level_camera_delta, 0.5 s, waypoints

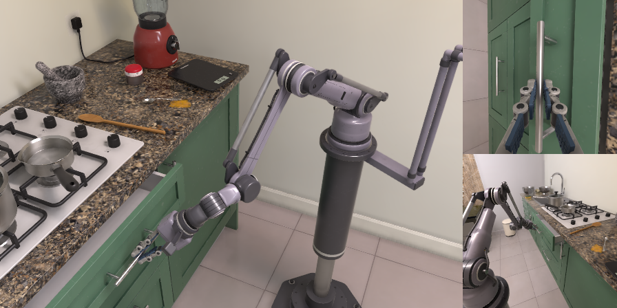R -226 886 772, -76 65 -5, -63 -72 30, 11. Camera 929, 0 60 80, 100 0 0

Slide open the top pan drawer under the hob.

R630498441500499499489
